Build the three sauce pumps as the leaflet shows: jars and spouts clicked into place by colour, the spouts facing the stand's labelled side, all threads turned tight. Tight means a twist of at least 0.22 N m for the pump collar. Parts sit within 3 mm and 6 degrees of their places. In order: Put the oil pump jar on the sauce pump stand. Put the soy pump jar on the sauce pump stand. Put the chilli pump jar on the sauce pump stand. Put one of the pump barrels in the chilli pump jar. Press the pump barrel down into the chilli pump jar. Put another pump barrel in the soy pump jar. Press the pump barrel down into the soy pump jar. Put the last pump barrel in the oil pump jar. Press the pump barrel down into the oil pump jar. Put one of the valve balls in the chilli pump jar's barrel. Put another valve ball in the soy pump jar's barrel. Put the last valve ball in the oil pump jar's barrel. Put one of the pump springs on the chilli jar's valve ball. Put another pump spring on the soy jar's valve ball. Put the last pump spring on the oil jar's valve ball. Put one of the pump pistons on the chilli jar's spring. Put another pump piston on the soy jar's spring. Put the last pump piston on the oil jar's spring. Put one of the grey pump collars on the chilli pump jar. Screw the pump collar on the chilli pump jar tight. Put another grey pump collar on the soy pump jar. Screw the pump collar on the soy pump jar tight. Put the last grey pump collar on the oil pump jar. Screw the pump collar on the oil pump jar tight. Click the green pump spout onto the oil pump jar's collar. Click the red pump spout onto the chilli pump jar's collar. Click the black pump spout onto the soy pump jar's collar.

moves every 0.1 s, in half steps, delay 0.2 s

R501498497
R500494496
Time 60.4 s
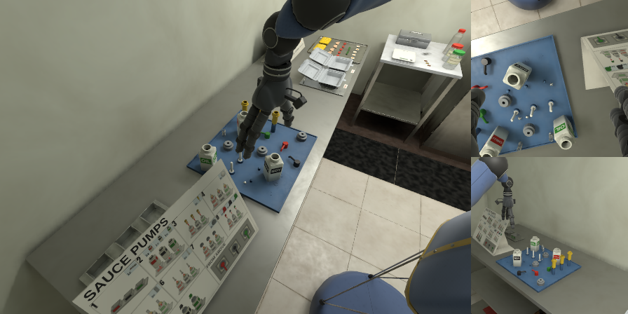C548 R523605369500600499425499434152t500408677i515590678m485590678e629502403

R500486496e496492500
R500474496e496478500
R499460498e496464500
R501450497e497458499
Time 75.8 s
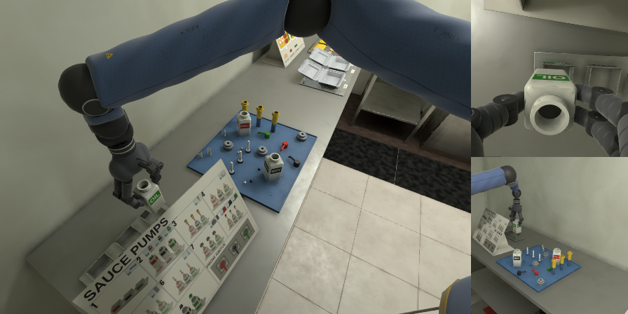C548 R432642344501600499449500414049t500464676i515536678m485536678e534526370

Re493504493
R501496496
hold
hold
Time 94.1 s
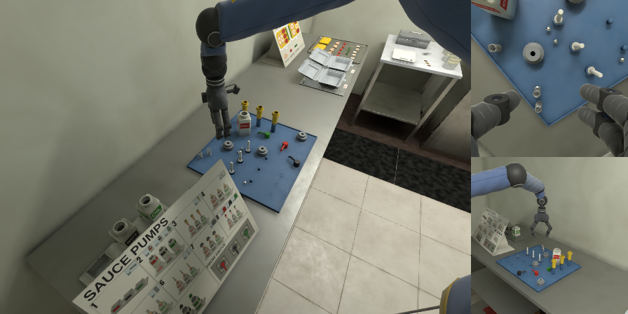C548 R488638422500600499532499405072t500452677i515546678m485547678e594517410

R570498599503516500500e546514518
R564500589500514500500e536518515
R553502574500512500500e526516511
R538504554
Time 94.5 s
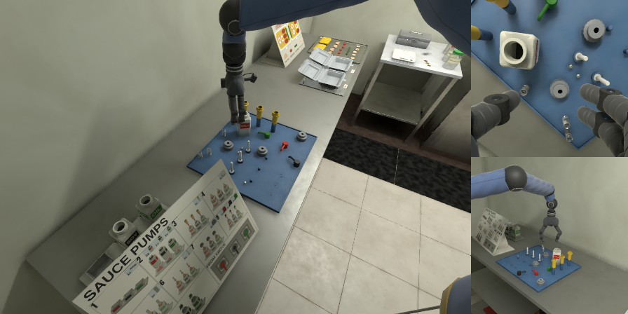C548 R503638443500600499519499402072t500452677i515546678m485547678e605519415

R524506532503504500500
R512504514
R505500503
hold
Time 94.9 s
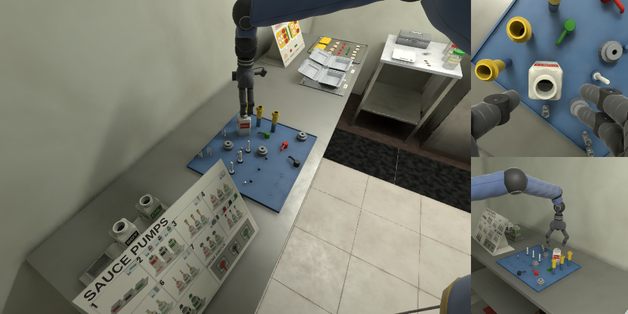C548 R510640454499600499514499401072t500452677i515546678m485547678e609521416

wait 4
R501496496
hold
R501496496
hold
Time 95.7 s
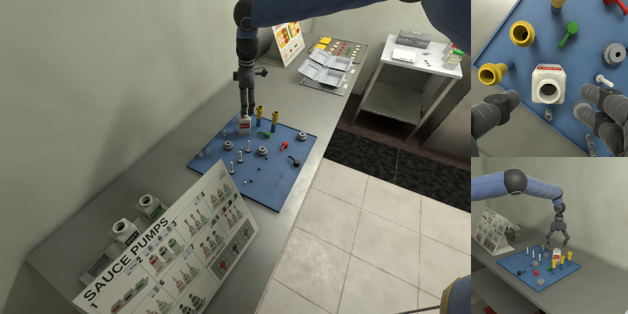C548 R510640454500600499514499401072t500452677i515546678m485547678e609521416

hold
R501508498
R500524500
R500544500
R500556497500498500500
R500556497e487556508
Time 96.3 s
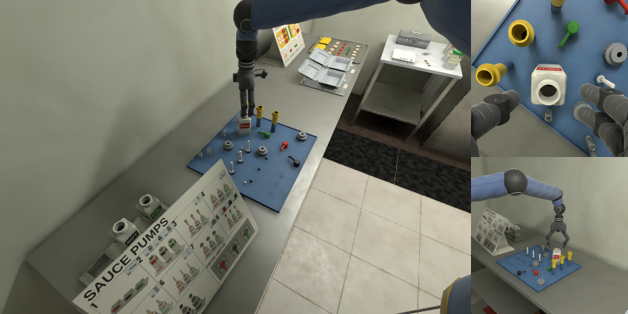C548 R510644455500600499514499401072t500452677i515546678m485547678e607524416

R501548496e494554508
R504534498
R502518497
R501506496
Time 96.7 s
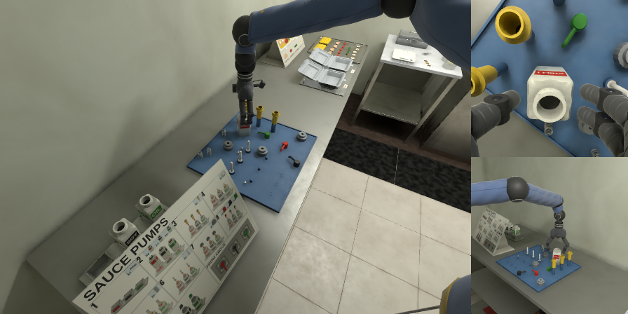C548 R510656455500600499515499401072t500452677i515546678m485547678e607532418

hold
hold
R501496498
hold
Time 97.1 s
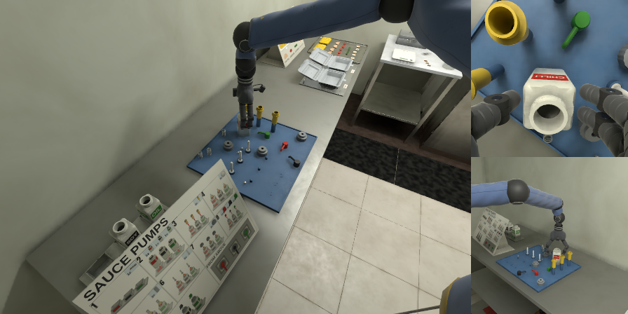C548 R510658455500600499515499401072t500452677i515546678m485547678e607533418

R501496498
R501496498
R501496498
R501496498
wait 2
Rt500504500i500496500m500496500
Rt500505500i500495500m500495500
Rt500505500i500495500m500495500
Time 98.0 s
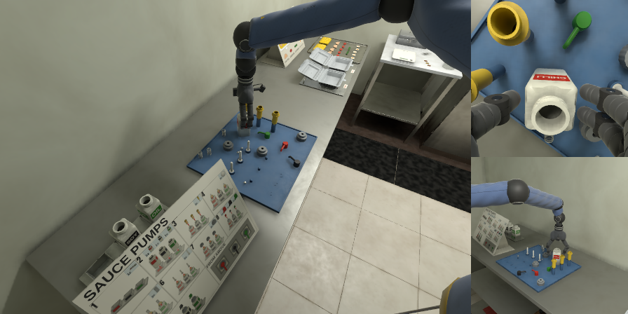C548 R510658455500600499515499401072t500452677i515546678m485547678e607533418

Rt500505500i500495500m500495500
Rt500505500i500495500m500495500
Rt500505500i500495500m500495500
Rt500506500i500495500m500495500
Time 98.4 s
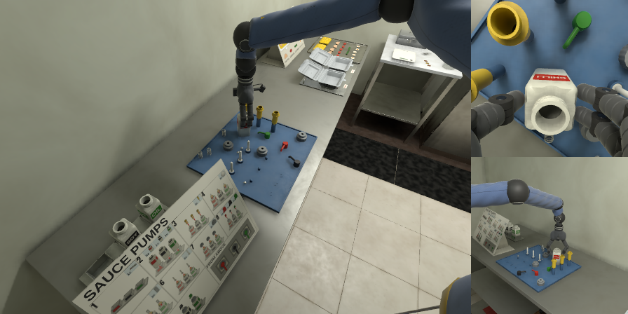C548 R510658455500600499515499401058t500459677i515540678m485540678e607533418

Rt500502500i500495500m500495500
Rt500506498i500496499m500496499
Rt500517495i500488497m500488497
Rt500527491i500480495m500481495
Rt500529490i500478494m500478494
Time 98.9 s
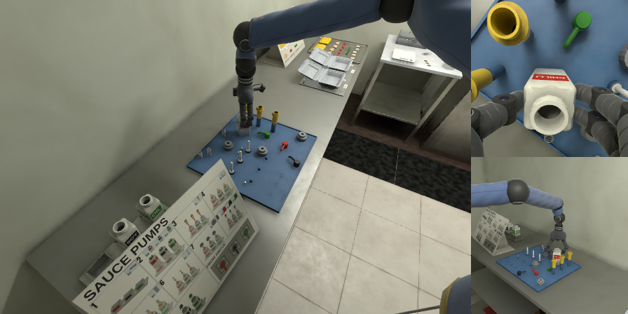C548 R510658455500600499515499401051t500463676i515536678m485537678e607533418

Ri500477494m500477494
Rt500528491
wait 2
R501478496
R497458490
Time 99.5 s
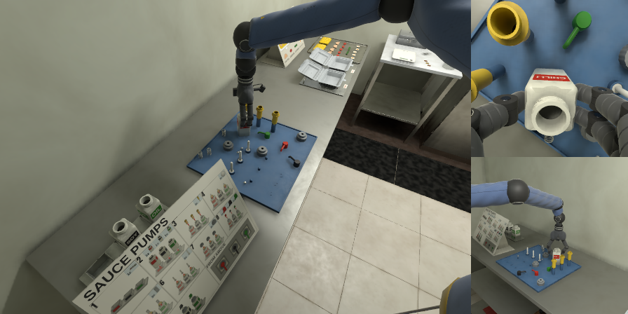C548 R510658455500600499515499401049t500464676i515536678m485536678e607533418

R482442470500496500500
R467438442500492500500
R447442419500490500500e460470484
R437452402501490498500
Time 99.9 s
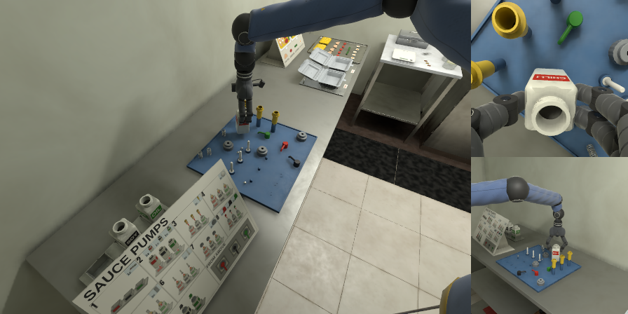C548 R506648449499600499518499402049t500464676i515536678m485536678e606528417

R430462394501488498500
R431466393498486499500
R431468393498486499500e434484473
R431468393498484499500e432480469
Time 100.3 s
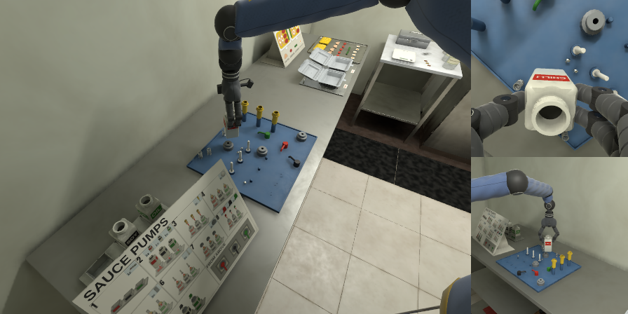C548 R493640429500600500526500403049t500464676i515536678m485536678e597523413

R431468393498484499500e428484466
R433470391498482499500e429488465
R430468391499482502500e429486462
R430468394499482502500
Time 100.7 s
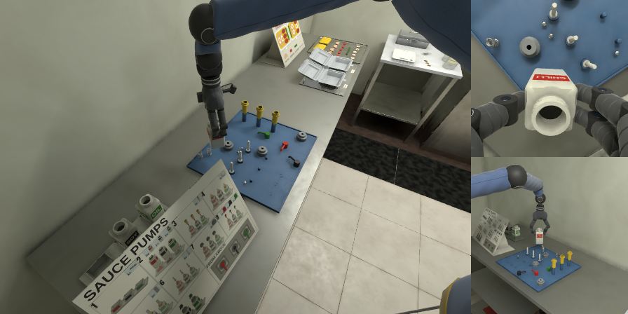C548 R478634407501600499537499407049t500464676i515536678m485536678e583518406

R431468393500482500500
R431468393498482499500
R430468391498480499500e421476439
R431470393498480499500e423454426
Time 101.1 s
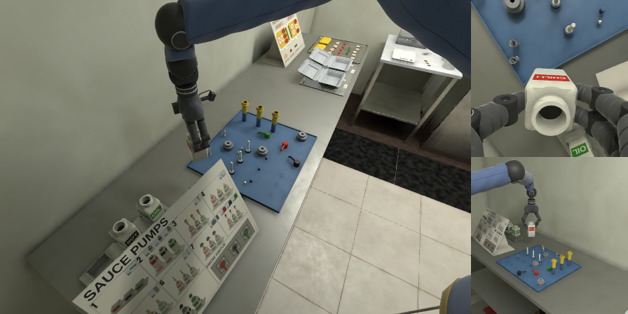C548 R463628385501600499549499413049t500464676i515536678m485536678e568514397

R431468393499480502500e421462425
R431468393499482502500e425482430
R431472393499482502500e425496430
R431474393500482500500e425496422
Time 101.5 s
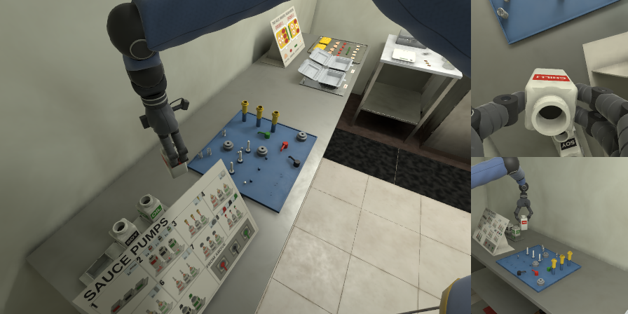C548 R449622363501600498561498421049t500464676i515536678m485536678e552506382

R431476393500482500500e424498417
R429478389499482502500e425500412
R429486389499482502500
R431490390499482502500
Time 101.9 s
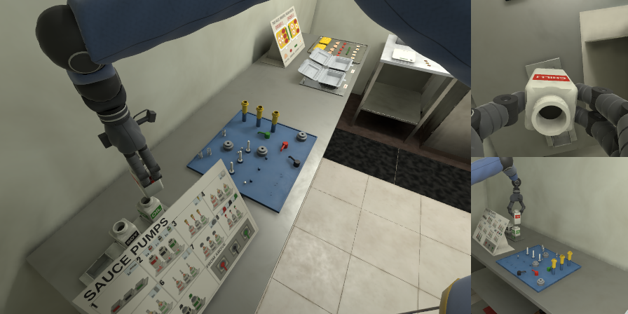C548 R434618341502600498571497429049t500464676i515536678m485536678e537504364

R430498391500484500500
R430508391500484500500
R433528394499486502500
R439548403500486503500
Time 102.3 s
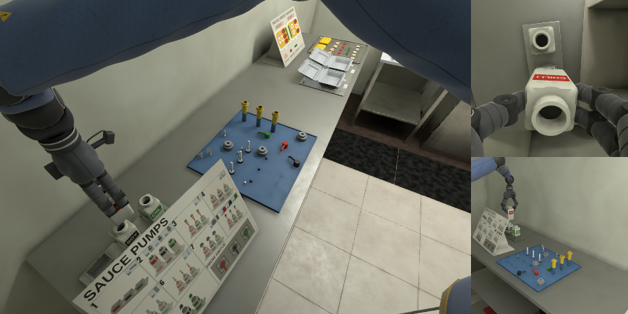C548 R419618319503600498579497439049t500464676i515536678m485536678e523507344

R449570420500488503500
R462586436499490502500e452566426
R478586462499492502500e464570455
R489576480500492503500e477568481
